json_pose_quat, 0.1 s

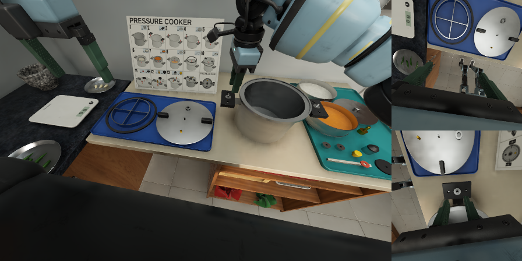R 568 -44 169, 1 0 -100, 98 18 1, 33. L 398 305 271, 0 0 -100, 0 -100 0, 110. Base. Camera 178 14 423, 59 10 -80, 18 -98 0
{"right": {"position": [0.568, -0.044, 0.169], "rotation": [0.004, 0.642, 0.767, 0.006], "gripper": 0.033}, "left": {"position": [0.398, 0.305, 0.271], "rotation": [0.000, 1.000, 0.000, 0.000], "gripper": 0.110}, "base": [0.000, 0.000, 0.000]}

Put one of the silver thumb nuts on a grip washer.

{"right": {"position": [0.558, -0.087, 0.171], "rotation": [0.004, 0.642, 0.767, 0.005]}, "left": {"position": [0.398, 0.304, 0.270]}}
